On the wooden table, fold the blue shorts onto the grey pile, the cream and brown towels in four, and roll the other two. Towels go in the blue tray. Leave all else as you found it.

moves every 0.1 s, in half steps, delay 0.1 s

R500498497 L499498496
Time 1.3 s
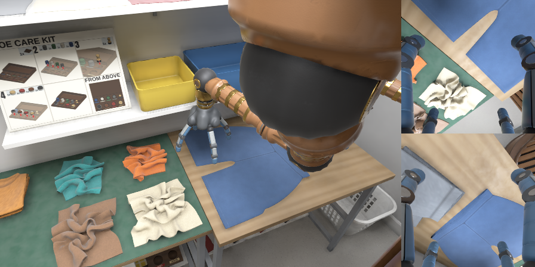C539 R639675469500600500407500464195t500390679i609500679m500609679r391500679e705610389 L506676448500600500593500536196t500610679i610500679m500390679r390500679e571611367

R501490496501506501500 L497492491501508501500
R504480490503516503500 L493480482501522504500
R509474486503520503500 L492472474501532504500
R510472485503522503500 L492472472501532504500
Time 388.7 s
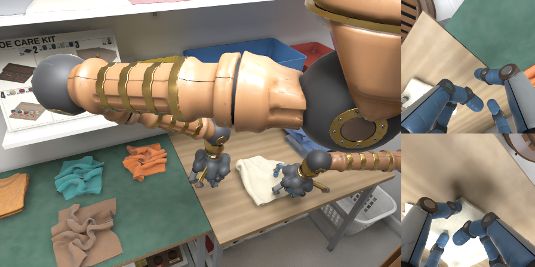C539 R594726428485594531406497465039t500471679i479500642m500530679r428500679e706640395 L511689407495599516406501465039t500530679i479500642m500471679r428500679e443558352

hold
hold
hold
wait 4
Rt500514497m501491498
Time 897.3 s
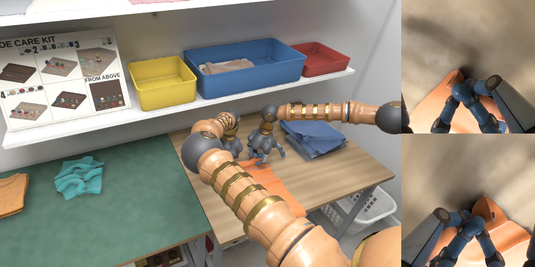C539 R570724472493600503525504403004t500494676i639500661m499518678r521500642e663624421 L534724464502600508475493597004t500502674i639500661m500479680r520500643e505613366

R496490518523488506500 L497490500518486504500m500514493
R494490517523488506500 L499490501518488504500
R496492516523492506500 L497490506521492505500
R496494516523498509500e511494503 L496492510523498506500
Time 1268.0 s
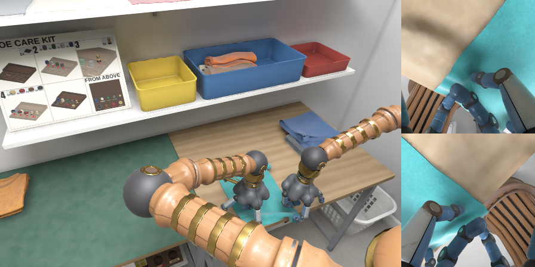C539 R594722402495600499527500404037t500478679i639500661m500535678r522500637e692614426 L551724400505600501473500596050t500520678i640500661m500450679r523500638e475613336

R500466500500498500500 L503456497e494474497
R491478525500498500500 L500472520500498497500e504490507
R482488551499496501500 L497488545500496497500
R478492561499496504500 L496494557
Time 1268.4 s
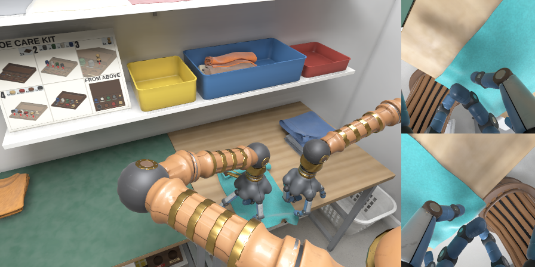C539 R593715404495600499528500404037t500478679i639500661m500535678r522500637e692609426 L551715401505600502472500596050t500520678i640500661m500450679r523500638e474608335

R479492562 L496492557501498499500
R479492562500498503500 L497490554503498497500
R478490561500498503500e487498501 L495490552503498497500e519502526
R479492559500498503500e484500501 L494492554501496499500
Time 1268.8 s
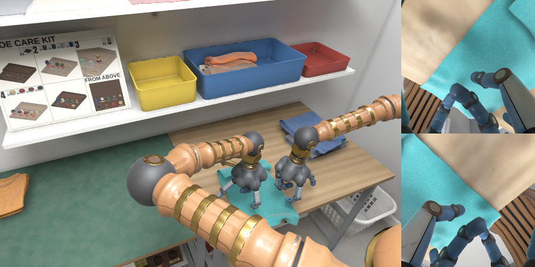C539 R587714418493600497531500405037t500478679i639500661m500535678r522500637e691609426 L550714414507600502470500595050t500520678i640500661m500450679r523500638e478609340

R478492561501498504500e484502501 L495492555501496499500
R478492561501496504500 L495492555503498497500
R478492561 L495492555503498497500
R479496559 L491496551
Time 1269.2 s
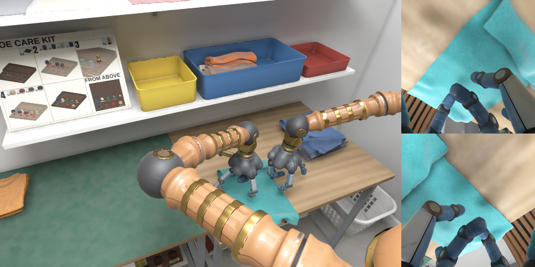C539 R582713432491599496533500406037t500478679i639500661m500535678r522500637e688609427 L549713427509600503468500595050t500520678i640500661m500450679r523500638e482610345

R481502558 L488502548
R481502558501500501500e466512500 L484502546e525510526
R481502558e460510500 L482502548e529508530
R480502556e460514500 L482502548e529512524
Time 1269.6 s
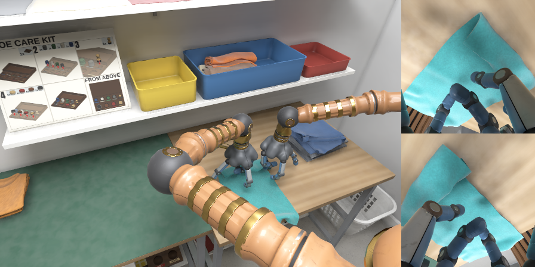C539 R577713446490599496533500406037t500478679i639500661m500535678r522500637e682611427 L546713438510599503467501594050t500520678i640500661m500450679r523500638e487612350

R482504556e459516498 L484502546e531516526
R481502558e455516497 L484502546e534516529
R479502559e451516495 L485502548e536514529
R480502556e446518494 L485502548e541514533
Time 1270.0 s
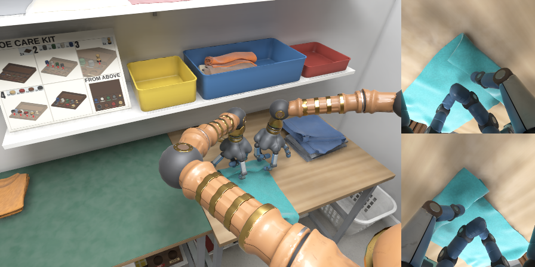C539 R573714460490599496533499406037t500478679i639500661m500535678r522500637e674613426 L542714450510599503467501594050t500520678i640500661m500450679r523500638e493614356

R482502551e448518492 L487502544e539514529
R491500531 L491500525
L497498506
hold
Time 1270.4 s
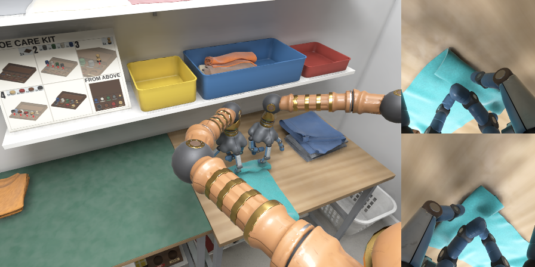C539 R569715471490599496533499406037t500478679i639500661m500535678r522500637e665616425 L538715459510599503467501594051t500520678i640500661m500450679r523500638e499616360

hold
hold
hold
Lt500502500m500489500
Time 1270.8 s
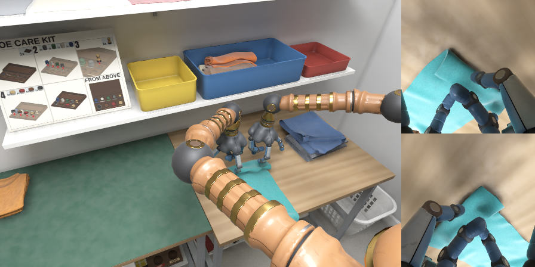C539 R569714470490599497533500406037t500478679i639500661m500535678r522500637e665616425 L538714459510599504467500594051t500520678i640500661m500450679r523500638e499616360

hold
Lm500489500
R501498499 Lm500490500
hold
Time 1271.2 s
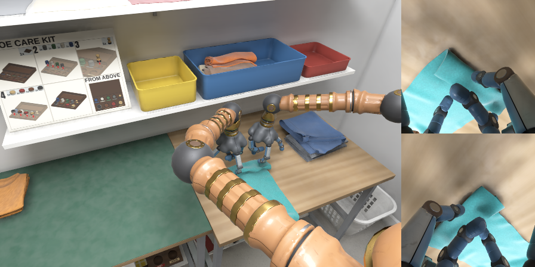C539 R569715470490599497533500406037t500478679i639500661m500535678r522500637e666616425 L539715459510599504467500594062t500522678i640500661m500440679r523500638e499616360

hold
hold
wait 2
Rm500509500
Rm500510501
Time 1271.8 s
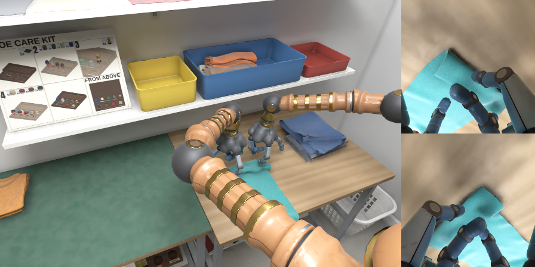C539 R569715471490599497533500406037t500478679i639500661m500535678r522500637e665616425 L538715459510599504467500594069t500522678i640500661m500433679r523500638e499616360

Rm500510501
Rm500511501
Rm500511501
Rm500511500
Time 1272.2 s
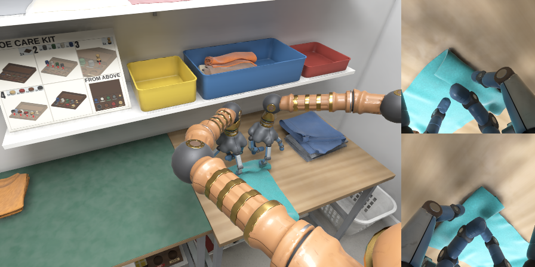C539 R569715471490599497533500406050t500478679i639500661m500548680r522500637e665616425 L538715459510599504467500594069t500522678i640500661m500433679r523500638e499616360

Rm500511500
Rm500511500
Rm500512500
Rm500511499
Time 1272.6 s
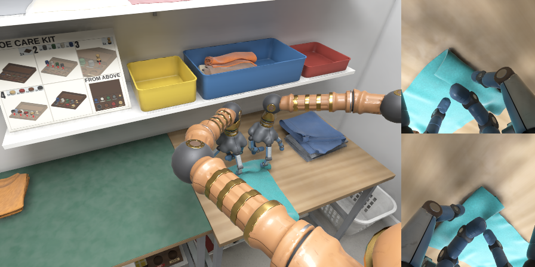C539 R569715471490599497533500406064t500478679i639500661m500561680r522500637e665616425 L538715459510599504467500594069t500522678i640500661m500433679r523500638e499616360

Rm500509499
hold
Lm500495500
hold
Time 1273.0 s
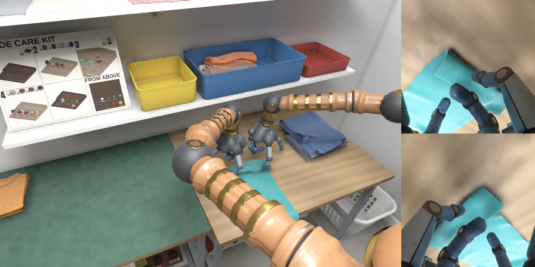C539 R569715471490599497533500406074t500478679i639500661m500572679r522500637e665616425 L538715459510599504467500594069t500522678i640500661m500433679r523500638e499616360

hold
hold
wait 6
R501506499497500500500 L501508501497500500500
R501516501494500497500 L503516506494500497500
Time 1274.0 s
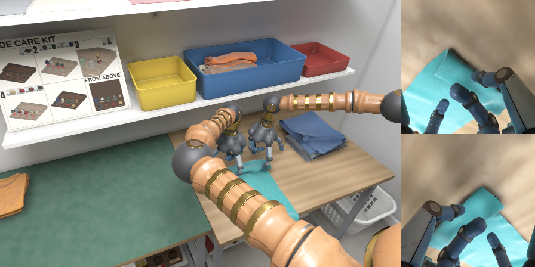C539 R569715471490599497533500406074t500478679i639500661m500572679r522500637e665616425 L538715459510599504467500594074t500522678i640500661m500429679r523500638e499616360

R500522503494500497500 L503520506494500497500
R501520504496500499500 L500520506494500500500
R503520500497500500500 L501520501497500500500
R503524497 L503524497
